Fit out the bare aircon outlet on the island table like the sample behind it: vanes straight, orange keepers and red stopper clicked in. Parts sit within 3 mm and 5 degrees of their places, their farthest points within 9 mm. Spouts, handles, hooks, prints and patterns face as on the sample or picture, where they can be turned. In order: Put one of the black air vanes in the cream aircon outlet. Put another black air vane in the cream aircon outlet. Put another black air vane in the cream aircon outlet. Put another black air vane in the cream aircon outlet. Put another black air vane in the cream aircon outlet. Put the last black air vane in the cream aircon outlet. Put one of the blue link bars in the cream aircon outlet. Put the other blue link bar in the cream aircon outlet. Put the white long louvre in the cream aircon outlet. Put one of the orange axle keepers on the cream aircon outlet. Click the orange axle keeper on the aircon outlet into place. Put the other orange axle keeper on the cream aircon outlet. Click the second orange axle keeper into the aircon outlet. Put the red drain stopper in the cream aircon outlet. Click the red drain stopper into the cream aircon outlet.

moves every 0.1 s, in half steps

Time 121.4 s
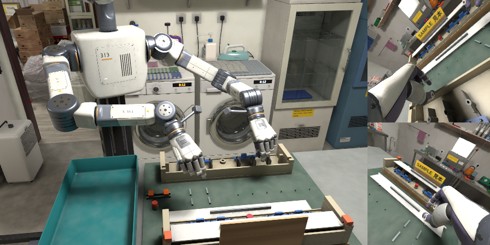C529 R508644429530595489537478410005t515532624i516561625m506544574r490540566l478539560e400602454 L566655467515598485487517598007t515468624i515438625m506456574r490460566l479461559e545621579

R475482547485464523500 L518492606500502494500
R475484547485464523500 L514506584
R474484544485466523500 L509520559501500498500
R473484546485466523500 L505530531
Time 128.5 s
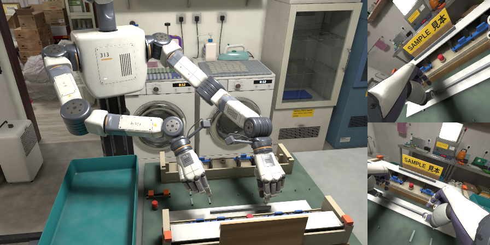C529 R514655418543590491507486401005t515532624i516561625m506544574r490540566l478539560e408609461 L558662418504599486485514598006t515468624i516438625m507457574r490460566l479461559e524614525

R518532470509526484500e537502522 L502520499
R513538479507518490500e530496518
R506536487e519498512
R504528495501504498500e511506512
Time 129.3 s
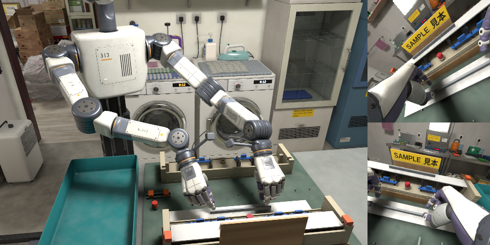C529 R516663415548587489496490401005t515532624i516561625m506544574r490540566l478539560e415611465 L558664418504599486485515598006t515468624i516438625m507457574r490460566l479461559e523615524

hold
R498508499501498498500 L499506502
R498518499499498496500 L498514501499498498500
R499530498 L498526501
R500534500 L498530499
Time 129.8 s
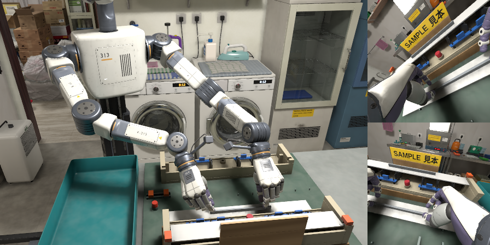C529 R516666414549586489496490401005t515532624i516561625m506544574r490540566l478539560e414612466 L558666419505599485484515598006t515468624i516438625m507457574r490460566l479461559e523616525

R500530500 L500528500
R500524500 L500522500
R500514500 L498512499
R500508500 L500506500
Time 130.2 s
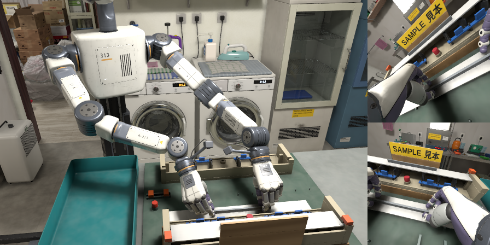C529 R516670414550586489496489401005t515532624i516561625m506544574r490540566l478539560e415614468 L558670418505599485484515598006t515468624i516438625m507457574r490460566l479461559e522617524

Lt500500501
hold
Lt500501501
Rt499499501
hold
Rt499498501 Lt500502500
hold
Rt499504500i500495500 Lt500496500i500504500
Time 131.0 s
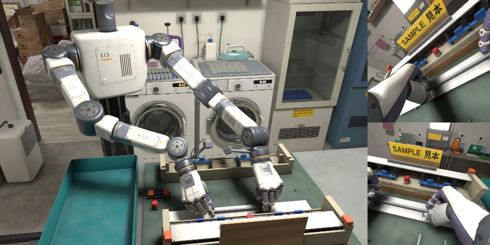C529 R516670415550586489496489401004t516533624i516561625m506544574r490540566l478539560e415614468 L558670419506599485484515598005t515467624i516438625m507457574r490460566l479461559e521616524

Rt499505500
Rt499505500i500495500 Li500504500
Rt500505500i501494500 L501504498t500496500i501505500
Rt499500500i501495500 Lt500496500
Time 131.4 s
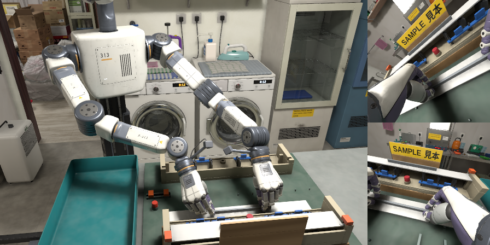C529 R516670415550586489496490401000t516537625i516556626m506544574r490540566l478539560e415614468 L558670419506599485484515598000t515463624i516443626m507457574r490460566l479461559e521617524

Rt500502499 Lt500496500i500500499
Rt500508497i501493497m500500499r500500499l500500499 Lt500498499i500503499
Rt500514495i501489495m500500497r500500497l501500497 Lt501493497i501509497m500500499r500499499l500500499
Rt500514495i502489495 Lt501489496i502514496m500500497r500500497l501500497
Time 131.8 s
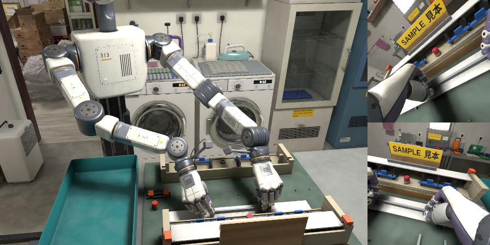C529 R516671415550586489496489401000t516538624i516554626m506544573r490540565l479539558e415614468 L558670419505599485484515598000t515461624i516444626m507457574r490460566l479461559e521617524

Rt500511496i502490496m500500497r500500497l501501497 Lt502487495i503515494
R500496500t500509497i501491496m500500497r500500497l501501497 L500496500t501487495m500500497r500500497l501499497
R500486500t500506499i501493498m500500497r500500497 L500488500m500500497r500500497l501499497
R501468498m500500497r500500497l500500498 L500468500m500500497
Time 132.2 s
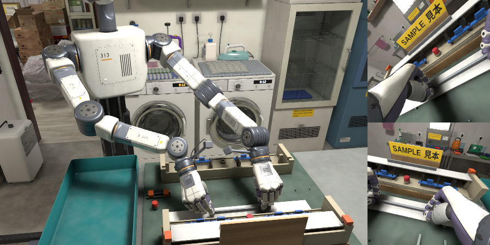C529 R516670415549586489496490401000t515538624i516555625m506544569r490540561l479540555e415614467 L558670419505599486484515598000t515461624i517445625m507457570r490460562l479460555e522617524

R501446498m500500497r500501498l500501498 L500446500i501513495m500500497r500500497l500500498
R500428500m500500497e484468478 L500428500
R499418502t501508497i501491497r499501499l500501499e487462475 L500418500m500500497r500499497l500500498
R499420510t501510496i501490496m500501498r499501498l500501499e484464476 L499418510
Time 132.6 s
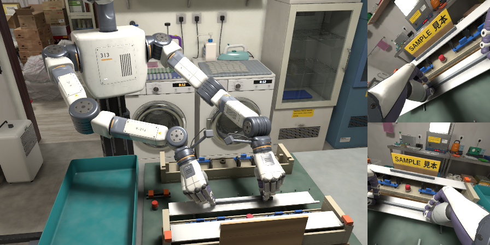C529 R516658414550586489496489401000t515538625i516555626m506544566r490541559l479541553e413609464 L558659419505599485484515598000t515461624i516445625m507457567r490460559l479460553e525615526

R496426526t501511496i502489496m500501498e482470478 L498422527m500500497l500499498
R496444553t501512496i502488495r500501498l500500499e480484483 L497444551
R494466575t502513495i503486494m500500498l500500499e481498488 L496468576m500499498r500499499l500499499e550524584
R494488596t502514495r500501499e485510495 L494488594500500500500
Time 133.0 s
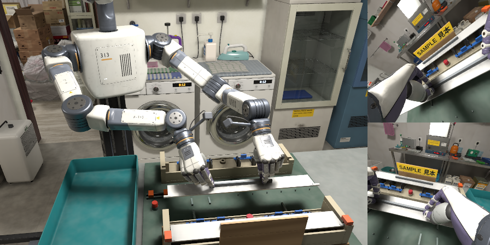C529 R516648420550586489496489401000t515539624i516554625m506545564r490542557l478541552e409606460 L557648424506599485484515598000t515461624i516445625m507456564r490459557l478459551e532616536

R492498602e490514499 L491498604
R492502602t501514495e495514503 L491500604m500499499r500499499l500499500
R492500600e500514506 L492500602
R492500600e505514510 L492500600
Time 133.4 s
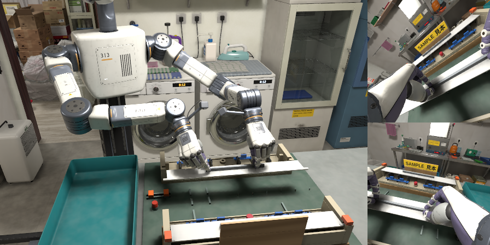C529 R514647439550586489496489401000t516539624i518554625m507545563r490543556l478542551e408608460 L556647443506599485484516597000t515461624i516445625m507455563r490458556l478458551e540621556

R492500602e510516514 L492500602
R492502600e514516515 L492502602
R494500596e518514516 L491500598
R494508582e518516518 L494508582
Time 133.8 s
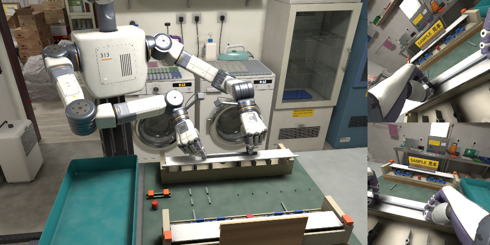C529 R512647460550586489496489401000t516539624i518554625m507545563r490543556l478542551e411611463 L554647464506599485484516597000t515461624i516445625m507455563r490458556l478458551e544621575

R495522559e512518516 L495522557
R496532532 L496532532
R500530513 L498532512
R501522502 L499522502
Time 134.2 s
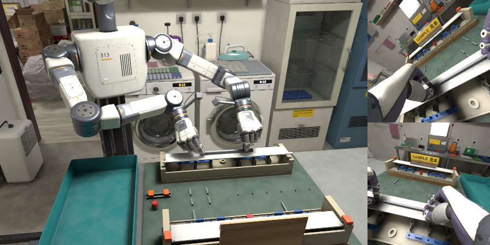C529 R511651468550586489496489401000t516539624i518554625m507545563r490543556l478542551e412615466 L553651472506599485484516598000t515461624i516445625m507455563r490458556l478458551e545621584

R500512500 L500512500
R500504500
L499500502
hold
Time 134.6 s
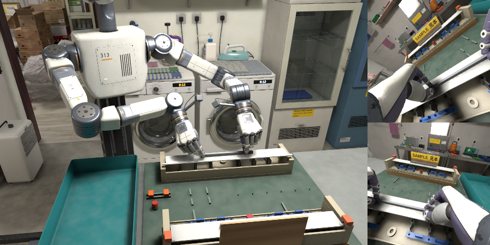C529 R512653468549586489496489401000t516539624i518554625m507545563r490543556l478542551e412615466 L553653472506599485484515598000t515461624i516445625m507455563r490458556l478458551e545621584

R500500500t502514495
hold
L500500500
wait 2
R498502499502500499500 L498502499502500499500
R498504499504500499500 L496504499504502499500
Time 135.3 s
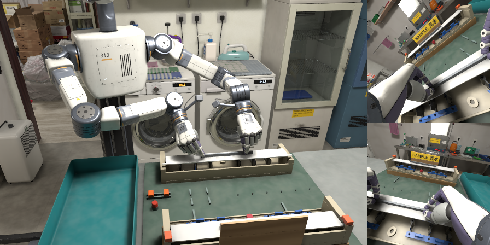C529 R511654468550586490496490401000t516539624i518554625m507545563r490543556l478542551e412616466 L553653472506599486484515598000t515461624i516445625m507455563r490458556l478458551e545621584

R496506499508500500500 L496506499506502500500
R498508499508500500500 L496506499508502500500
R498510499 L498508499
R499512502 L499508498
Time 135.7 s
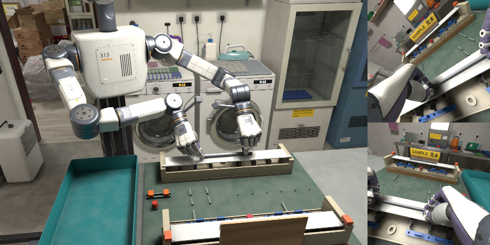C529 R511655468550587493496495400000t516539624i518554625m507545563r490543556l478542551e411617466 L553655472506599490485511598000t515461624i516445625m507455563r490458556l478458551e545621582

R499514502 L500514500
R499518502t503514495 L500518500
R500520500 L499522502
R500518500 L500520500
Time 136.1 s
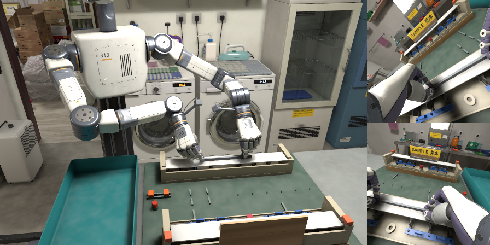C529 R511658468550587493496495400000t517539624i518554625m507545563r490543556l478542551e411618467 L553658472506599490485511598000t515461624i516445625m507455563r490458556l478458551e544623582

R500512500
R500506500
L500504500
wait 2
Rt501507498i500493498 Lt501493498i501507498
Rt499500500i500499500 Lt500501500i500501500
Rt500498500i500502500 Lt500502500i500498500
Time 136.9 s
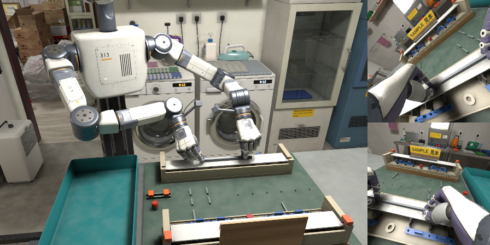C529 R511659468550586493496494400000t517538624i518556626m507545563r490543556l478542551e410619467 L553659472506599490485511598000t515462624i516444626m507455563r490458556l478458551e544623582

Rt500496500i500504500 L500504500t500504500i500496500
Rt499489500i499510499m500499503r500499502l500499501 Lt500506500i499494499m500500502r500501502l500501501
Rt498484500i498513499m500499507r500499504l500499504 Lt500507501i499495500m500502506r500503503l501502505
Rt497483500i498510500m500498507l500499503 Lt501508501m500501504r500501506l500501503
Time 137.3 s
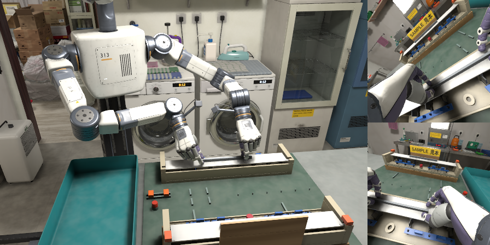C529 R511659468550586493496494400011t518529624i516567625m507544567r490542559l478541554e410619467 L553659472506599490485511598003t514465623i515438625m507456567r490460559l478460554e544623582

Rt497485500m500500506r500499506l501499505 Lt501508501m500501507r500501504l501502504
Rt496489500i499501500m500500505r500499505l500500503 Lt501508501r500500503l501502503
Rm500500502r500499505l500500503 Lm499500505r500500502
R502498501t498499501m500500502r500500502l500500502 L502500501t500506502r500500502l500500502
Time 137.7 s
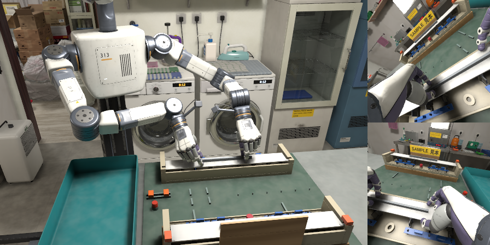C529 R511660468550587493496494400024t514517624i515570625m507543573r490540565l478540558e410619467 L553659472506599490485511598007t515469623i515438625m506456572r490460563l479462557e544623582

R502486501t501502501i500499500r500500501l501499502e504488495 L500492500m500500502r500500502
R501474498500498500500t502508500i501495499r500500499l501499501e501482490 L501472502r500500502l500500501
R495466494498494501500t502512498i501490498m500500497r500500497l501500498e495476484 L502448507t500501501m500500501l500500501
R489470488495486503500t500504500i499501500m500500501r500500501l500500501 L504428516t500496499r500500502l500500501
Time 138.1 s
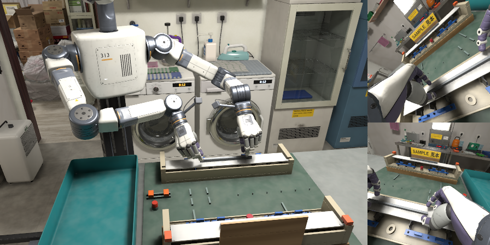C529 R511655468549587494499494400012t516526623i516563624m507543572r490540564l479539558e410616465 L553653473506599490485511598011t515473625i515438625m506457574r490460565l479461559e545621582

R482484484494476506500t500502500i499500500m500500501r500500501l500500501 L505422531
R475498478493468508500t499498501i499506501r500500502 L509418547t500496499
R474502475491464510500i500503501 L511416560
R475502473491462510500 L512418562
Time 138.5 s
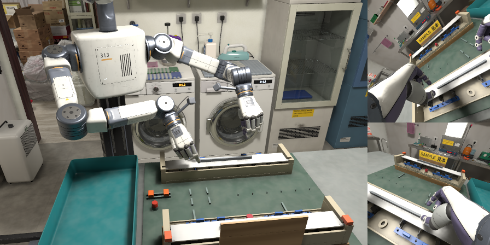C529 R506654464545589499519489402016t515525624i515569625m507543574r490540566l479539559e403613460 L555637482506599490485511598007t515469624i515438625m506457574r490460566l478461559e548614589

R475502473489460509500e447472467 L512428558
R473504473489460509500e447466467 L509444545
R473504473491460510500e448468472 L506464529
R473504471491460510500e451468475 L504480516
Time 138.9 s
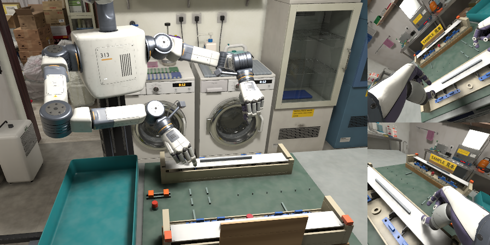C529 R501655459539592504544485412016t515524624i515569626m507543574r490540566l479539559e393608454 L556628489506599490485511598007t515469624i515438625m506457574r490460566l478461559e550605597

R475502472491460510500 L502492507
R475504473491460510500
R475502473490460512500
R474504475490462512500
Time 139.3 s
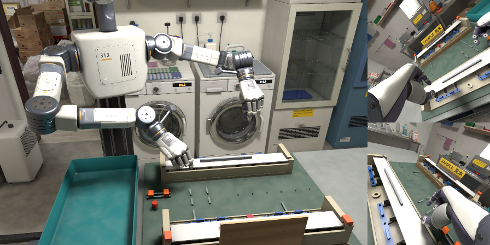C529 R496656454531595507567483427016t515524624i515569626m507543574r490540566l479539559e385602450 L556627490506599490485511598007t515469624i515438625m506457574r490460566l478461559e550604598

R474504475489462509500
R475504473491462510500
R475504473491460510500e476448489
R477502474491460510500e488442490
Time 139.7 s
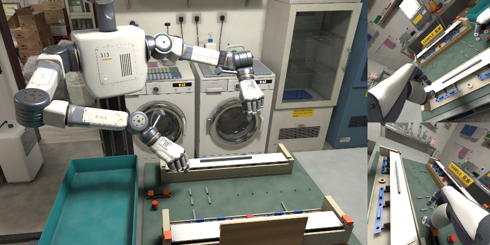C529 R491657450524597508584484447016t515524624i515569626m507543574r490540566l479539559e380594448 L556627490506599490485511598007t515469624i515438625m506457574r490460566l478461559e550604598

R474504475489460509500e494436492
R474504475490460512500e497438495
R474504475490460512500e505436497
R474502475491462510500e510440501 Le501496502
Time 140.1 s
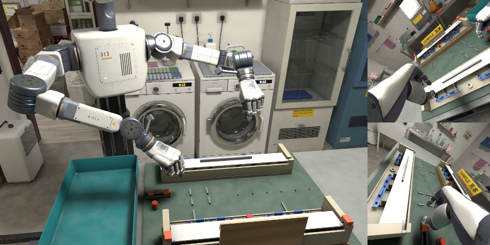C529 R486658445515599506595487472016t515524624i515569626m507543574r490540566l479539559e379582446 L556627490506599490485511598007t515469624i515438625m506457574r490460566l478461559e550603598

R475504473489462509500e506458502 Le501502502
R475502473489462509500e494490500 Le501502502
R476504476490462512500e486524498
R477512480493466510500e486540498
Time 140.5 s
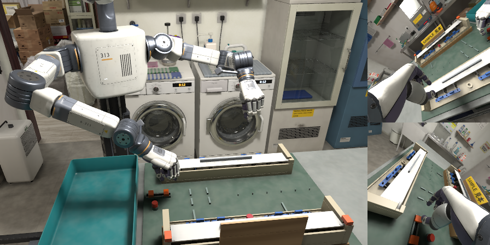C529 R481658440508600502600492496016t515524624i515569626m507543574r490540566l479539559e378579446 L556627490506599490485511598007t515469624i515438625m506457574r490460566l478461559e550604598

R481524486494472506500e492540500
R488532492495482503500e498536501 Le499504496
R495532496e502530501
R500524500e504516501
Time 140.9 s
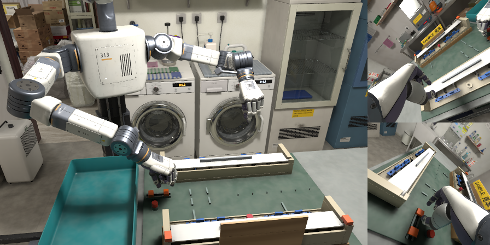C529 R479664438506600500600494506016t515524624i515569626m507543574r490540566l479539559e377586446 L556627490506599490485511598007t515469624i515438625m506457574r490460566l478461559e550604598

Re502508501
R500504500
hold
hold
hold
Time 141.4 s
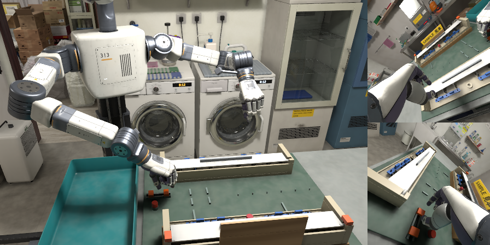C529 R479665438506600500600494506016t515524624i515569626m507543574r490540566l479539559e377587447 L556627490506599490485511598007t515469624i515438625m506457574r490460566l478461559e550604598

hold
R499508502
R499516502500498500500
R499526504
R499530502
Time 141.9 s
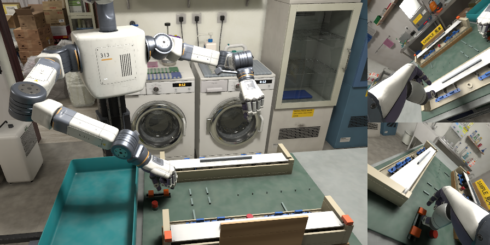C529 R479667439506600500600494507016t515524624i515569626m507543574r490540566l479539559e378589447 L556627490506599490485511598007t515469624i515438625m506457574r490460566l478461559e550604598

R499530502
R500524500
R502514501
hold
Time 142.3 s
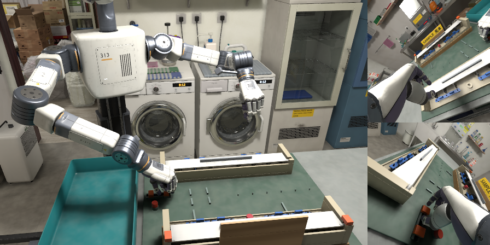C529 R479671439506600500600494507017t515524624i515569626m507543574r490540566l479539559e378592447 L556627490506599490485511598007t515469624i515438625m506457574r490460566l478461559e550604598

hold
hold
Rt501500500
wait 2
Rt501505500i500495500
hold
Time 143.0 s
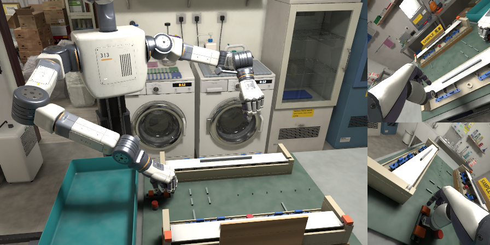C529 R479671439506600500600494507016t514524624i515568626m507543574r490540566l479539559e379592447 L556627490506599490485511598007t515469624i515438625m506457574r490460566l478461559e550604598

Ri500494500
R500504500t500505500i500494500
Rt500505500i500494500
Rt500506500i500494500
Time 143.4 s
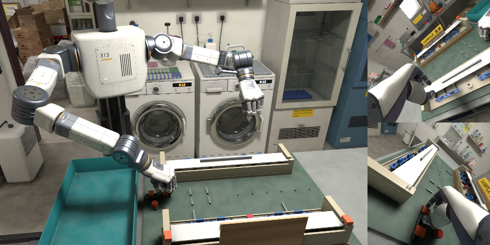C529 R479671439506600500600494507010t515527625i515562626m507543574r490540566l479539559e378592447 L556627490506599490485511598007t515469624i515438625m506457574r490460566l478461559e550604598

Rt500507500i501494500
Rt500508499i501493500
Rt502518494i503485494m500500499r500500499l500500499
Rt504533486i506471484m500500497r500500497l500500497
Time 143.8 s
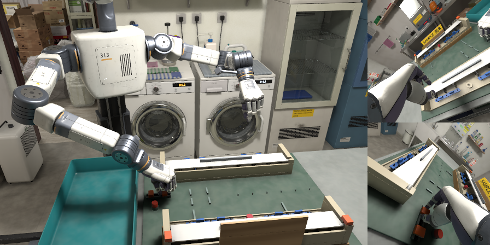C529 R479671439506600500600494507007t515528626i516557627m507543574r490540566l479539559e378592447 L556627490506599490485511598007t515469624i515438625m506457574r490460566l478461559e550604598

Rt506543478i509462474l501500497
Ri508463476m500500497r500500497
R502498501t506543478m500500497r500500497l501501498
R502488501m500500497l501501498
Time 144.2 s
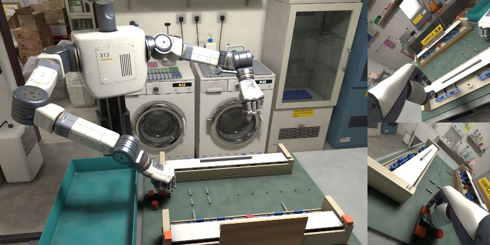C529 R479671439506600500600494507004t515530625i516556625m507543570r490540562l479539556e378592447 L556627490506599490485511598007t515469624i515438625m506457574r490460566l478461559e550604598

R501468502i508462476m500500497r500500497l500500498e501472496
R498446506t506541479m500500497l500500498
R495428522m500500497r500501497l500500498
R493422544
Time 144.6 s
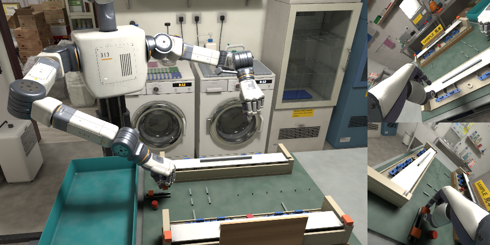C529 R479665439506600500600494507004t514531624i516557626m507544566r490540559l479540553e377585446 L556627490506599490485511598007t515469624i515438625m506457574r490460566l478461559e550604598

R490422566501500502500t507541479m500501498r500501498l500501498
R490432581e491416503
R491454577m500501498r499501499e498430506 L500500500
R493480563e505454506
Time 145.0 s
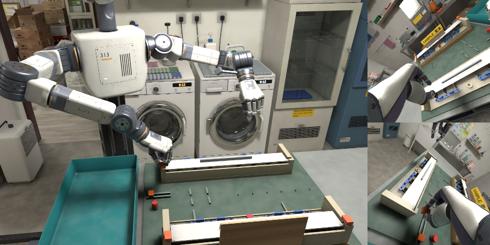C529 R477650453505600500600495507004t513531624i517557626m507545564r490541557l478541551e375571447 L556627490506599490485511598007t515469624i515438625m506457574r490460566l478461559e550604598

R494504540e508484502
R498516520t509541479r500501499l500501500e506502500
R498520506e504508499
R500514500e506508500
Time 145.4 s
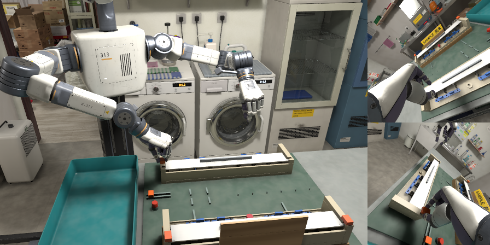C529 R476652459505600501600495507004t513531624i517557626m507545563r490542556l478542551e376569447 L556627490506599490485511598007t515469624i515438625m506457574r490460566l478461559e550604598

hold
hold
R500502500
hold
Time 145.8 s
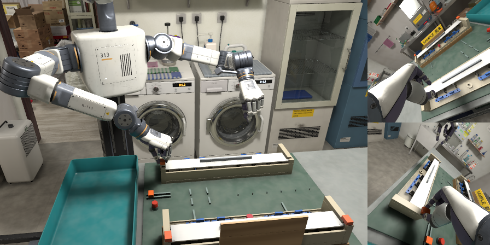C529 R476653459505600501600495507004t514531624i517557626m507545563r490543556l478542551e377569447 L556627490506599490485511598007t515469624i515438625m506457574r490460566l478461559e550604598

hold
hold
hold
R500500500500502500500
R502500501501506498500
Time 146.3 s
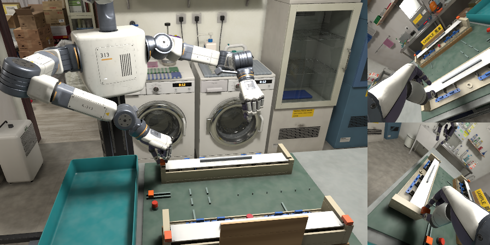C529 R476653459505600501600495507004t514531624i517557626m507545563r490543556l478542551e377569447 L556627490506599490485511598007t515469624i515438625m506457574r490460566l478461559e550604598

R502502499501510498500
R504504499501514498500t509541479i508461476
R502504499500512500500
R502504501500510500500e504496501
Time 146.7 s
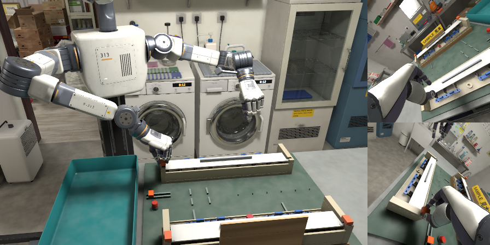C529 R477653458506600501600494500004t514531624i516557626m507545563r490543556l478542551e377569447 L556627490506599490485511598007t515469624i515438625m506457574r490460566l478461559e550604598

R502506501
R502508501
R500508500
R500510500
